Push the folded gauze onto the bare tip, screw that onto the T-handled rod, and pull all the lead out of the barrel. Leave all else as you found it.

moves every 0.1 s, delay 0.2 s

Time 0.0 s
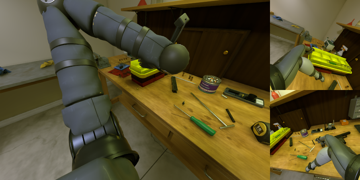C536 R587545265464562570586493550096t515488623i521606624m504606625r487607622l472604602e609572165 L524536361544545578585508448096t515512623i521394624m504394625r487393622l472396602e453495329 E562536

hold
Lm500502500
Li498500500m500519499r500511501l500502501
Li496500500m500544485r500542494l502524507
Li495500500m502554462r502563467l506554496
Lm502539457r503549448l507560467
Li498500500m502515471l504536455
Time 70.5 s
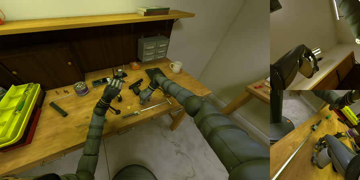C546 R520653360500600500412500452003t518533606i519558608m506544566r490541559l479540554e565584305 L480585354530466589451574545000t518463606i519449608m507455565r490458558l478459553e446634247 E503546

Rt500496500m500498504r500498503
Rm500500505r500498503l500500503
Rt500499499i500501500m500500505r500499503
Rl500500502
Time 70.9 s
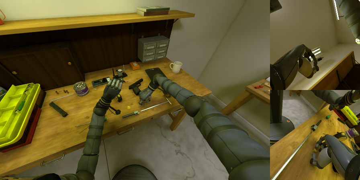C546 R520653360500600500412500452011t517528607i518566608m506543570r490540562l478540556e565584305 L480585354530466589451574545000t518463606i519449608m507455565r490458558l478459553e446634247 E503546

Rm500500502r500500502
Rm500500501r500500502
R500499500m500500501l501499501
R500497500r500501501
R500492500500503500500
R500487500500507500500l500499501
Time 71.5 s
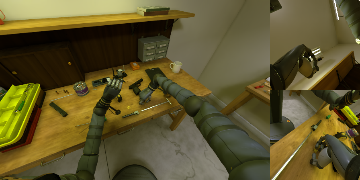C546 R520653360500600500412500452012t518528607i518566608m506543574r490539566l478540559e565584305 L480585354530466589451574545000t518463606i519449608m507455565r490458558l478459553e446634247 E503546

R500484500500516500500e532498495
R499483501500527500500e541499491
R499485501500536500500e546500486
R498489500500542501500e544500484
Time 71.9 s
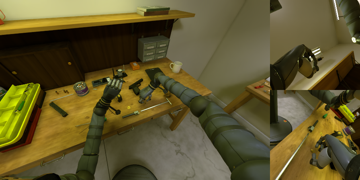C546 R520648361501600500405501468012t518528607i518566608m506543574r490540566l478539560e578583303 L480585354530466589451574545000t518463606i519449608m507455565r490458558l478459553e446634247 E503546

R497493500500543501500
R497497500500541501500
R497499500500539501500
R497500500500538501500e512500493
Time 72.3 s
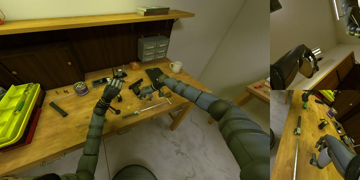C546 R518643361501600500404501527012t518528607i518566608m506543574r490540566l478539560e593582297 L480585354530466589451574545000t518463606i519449608m507455565r490458558l478459553e446634247 E503546

R497500500500537500500
R497500500500538500500
R497500500500540500500
R496500501500543500500
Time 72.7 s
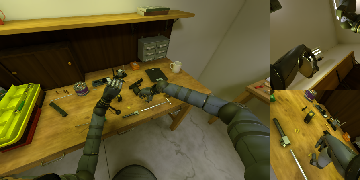C546 R517644361500600500432500573012t518528607i518566608m506543574r490540566l478539560e596584295 L480585354530466589451574545000t518463606i519449608m507455565r490458558l478459553e446634247 E503546

R496500501500545500500
R496500501500546500500
R496500501500546499500
R496500500500547499500e458511510
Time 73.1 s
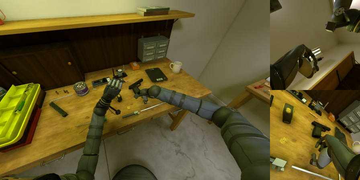C546 R516644361499600500488500599012t518528607i518566608m506543574r490540566l478539560e587592295 L480585354530466589451574545000t518463606i519449608m507455565r490458558l478459553e446634247 E503546

R496501499500547499500
R496501500499545499500
R496501499499543499500
R497500499499536499500
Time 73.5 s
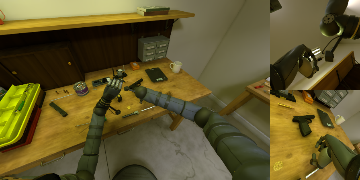C546 R514643362499600501552500585012t518528607i518566608m506543574r490540566l478539560e569596298 L480585354530466589451574545000t518463606i519449608m507455565r490458558l478459553e446634247 E503546

R497501498499526499500
R499501499499515499500e482496503
hold
hold
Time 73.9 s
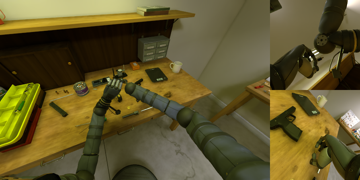C546 R513643361500600501585500553012t518528607i518566608m506543574r490540566l478539560e556596300 L480585354530466589451574545000t518463606i519449608m507455565r490458558l478459553e447634247 E503546

hold
hold
hold
hold
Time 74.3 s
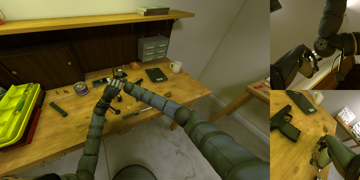C546 R513644361500600500586500551012t518528607i518566608m506543574r490540566l478539560e556596300 L480585354530466589451574545000t518463606i519449608m507455565r490458558l478459553e446634247 E503546

R502502499
R506505498
R511509496500501500500
R514512496
R514515496
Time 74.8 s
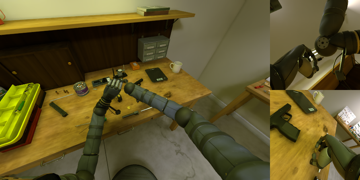C546 R515645361500600500586500551012t518528607i518566608m506543574r490540566l478539560e558597299 L480585354530466589451574545000t518463606i519449608m507455565r490458558l478459553e446634247 E503546

R512515497499500500500
R507513498
R503510499
R500507499
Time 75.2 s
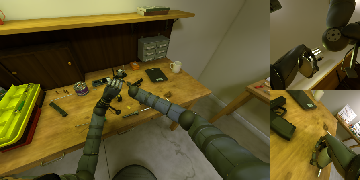C546 R520652359500600499586500550012t518528607i518566608m506543574r490540566l478539560e561600297 L480585354530466589451574545000t518463606i519449608m507455565r490458558l478459553e446634247 E503546

R500505500
hold
hold
hold
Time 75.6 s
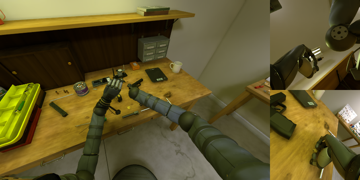C546 R520654359500600500586500550012t518528606i518566607m506543574r490540566l478539560e561601296 L480585354530466589451574545000t518463606i519449608m507455565r490458558l478459553e446634247 E503546

hold
Ri499500501
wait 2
Rt500505500i500495501
hold
Ri501495500
Rt500502500i501495500
Rt500502500i501495500
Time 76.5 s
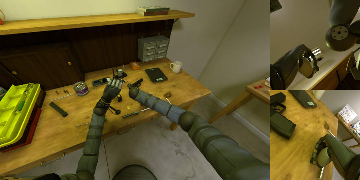C546 R520654359500600500586500550005t518532607i518561608m506543574r490540566l478539560e561601296 L480585354530466589451574545000t518463606i519449608m507455565r490458558l478459553e446634247 E503546

Rt500502500i500495500
Ri500498500
Rt500501498i500499499m500500499r500500499l501500499
Ri500498499m500500497r500500497l501501498
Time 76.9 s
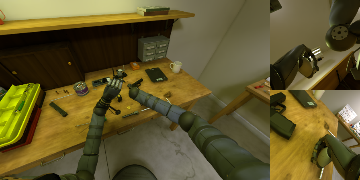C546 R520654359500600500586500550001t517534607i519557608m506543574r490540566l478539560e561601296 L480585354530466589451574545000t518463606i519449608m507455565r490458558l478459553e446634247 E503546

Rt500502499i500497499l501500497
Rm500500497r500500497l500500497
Rm500500497r500500497
Rt500503499m500500497r500500497l500501498
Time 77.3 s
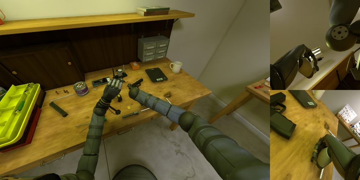C546 R520654359500600500586500550001t517534606i519556607m506544571r490540563l479539557e561601296 L480585354530466589451574545000t518463606i519449608m507455565r490458558l478459553e446634247 E503546

Ri500497499m500500497r500501498
Rr500501498l500501498
R500498500
R501493500
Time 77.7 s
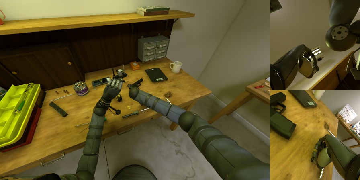C546 R520654359500600500586500550001t517534606i519556607m506544567r490541560l478540554e561601296 L480585354530466589451574545000t518463606i519449608m507455565r490458558l478459553e446634247 E503546

R502484499500498501500
R502474498501494504500
R500465496502488508500
R498458493502480512500
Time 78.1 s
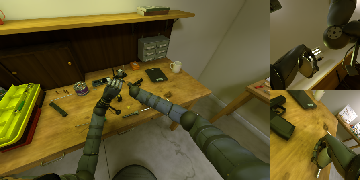C546 R521647359498600500584502554001t517534606i519556608m506544567r490541559l478540553e565600296 L480585354530466589451574545000t518463606i519449608m507455565r490458558l478459553e446634247 E503546

R496455492504475516500e544491495
R495454491506472517500e546490491
R494453490508471518500e544492487
R493453490510471518500e541493484
